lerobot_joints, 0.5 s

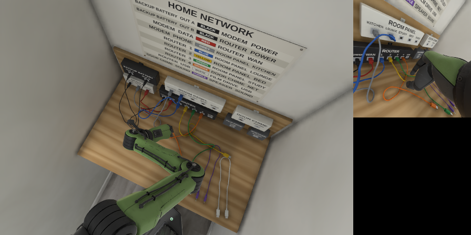R joints -23 44 106 -109 134, 228 -516 958, -1 -26 -97, -54 -81 23, 11, tips 15 28 125, 15 65 126, 6 44 75, -10 40 66. Torso joints 891. Base. Camera -6 -333 2063, 21 -23 -95, -76 -65 -1
{"j1.pos": -22.9, "j2.pos": 44.2, "j3.pos": 105.7, "j4.pos": -109.2, "j5.pos": 133.6, "grip.pos": 12, "thumb_x.pos": 15.0, "thumb_y.pos": 28.4, "thumb_z.pos": 124.6, "index_x.pos": 15.2, "index_y.pos": 65.3, "index_z.pos": 125.6, "middle_x.pos": 6.1, "middle_y.pos": 43.9, "middle_z.pos": 74.6, "ring_x.pos": -10.0, "ring_y.pos": 39.9, "ring_z.pos": 65.9, "t1.pos": 890.9, "forward.pos": 0.0, "left.pos": 0.0, "turn_left.pos": 0.0}

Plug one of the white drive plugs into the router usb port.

{"j1.pos": -28.0, "j2.pos": 39.8, "j3.pos": 105.2, "j4.pos": -109.9, "j5.pos": 116.3, "grip.pos": 12, "thumb_x.pos": 15.0, "thumb_y.pos": 28.0, "thumb_z.pos": 124.0, "index_x.pos": 15.0, "index_y.pos": 65.7, "index_z.pos": 125.5, "middle_x.pos": 6.0, "middle_y.pos": 43.9, "middle_z.pos": 74.7, "ring_x.pos": -10.0, "ring_y.pos": 40.4, "ring_z.pos": 65.2, "t1.pos": 890.9, "forward.pos": 0.1, "left.pos": 0.0, "turn_left.pos": 0.0}
